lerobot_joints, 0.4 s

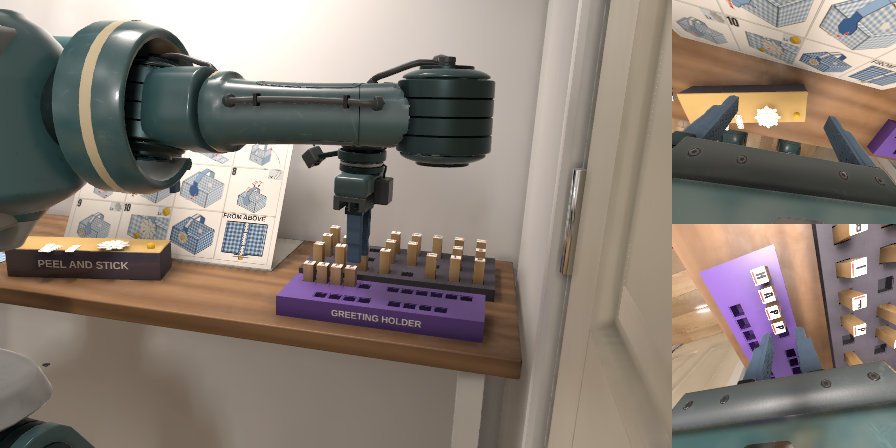R joints 74 97 -77 126 90 -86 -56, 304 -411 83, 1 0 -100, 100 -8 1, 28. L joints 99 12 -89 105 -80 90 -87, 355 -26 148, -1 0 -100, 0 -100 0, 110. Torso joints 344. Base. Camera -530 -570 353, 94 22 -26, 23 -97 3
{"right_j1.pos": 74.3, "right_j2.pos": 97.4, "right_j3.pos": -77.1, "right_j4.pos": 125.9, "right_j5.pos": 90.2, "right_j6.pos": -86.3, "right_j7.pos": -56.4, "right_grip.pos": 25, "left_j1.pos": 99.4, "left_j2.pos": 12.2, "left_j3.pos": -88.8, "left_j4.pos": 104.9, "left_j5.pos": -79.7, "left_j6.pos": 90.5, "left_j7.pos": -87.2, "left_grip.pos": 100, "t1.pos": 343.5, "forward.pos": 0.0, "left.pos": 0.0, "turn_left.pos": 0.0}

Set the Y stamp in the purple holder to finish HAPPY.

{"right_j1.pos": 73.7, "right_j2.pos": 88.1, "right_j3.pos": -73.5, "right_j4.pos": 103.3, "right_j5.pos": 89.5, "right_j6.pos": -89.8, "right_j7.pos": -29.1, "right_grip.pos": 25, "left_j1.pos": 99.4, "left_j2.pos": 12.2, "left_j3.pos": -88.8, "left_j4.pos": 104.9, "left_j5.pos": -79.7, "left_j6.pos": 90.5, "left_j7.pos": -87.2, "left_grip.pos": 100, "t1.pos": 343.5, "forward.pos": 0.0, "left.pos": 0.0, "turn_left.pos": 0.0}
